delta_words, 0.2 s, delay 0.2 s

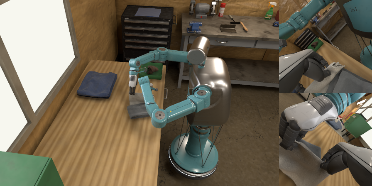R -39 1027 1238, 1 100 0, -25 0 -97, 0, tips 16 41 123, 21 57 125, 4 55 124. L 77 1027 1212, 0 100 0, -25 0 -97, 3, tips 15 -41 123, 22 -59 125, 3 -59 125. Base. Camera 1979, 0 64 77, 100 -1 0

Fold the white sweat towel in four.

R left 1 near 2 tipaway 0t505532482i499477488m500489494 L near 2 tipaway 0 close 3t505468481i498523489m501512495 B500500500
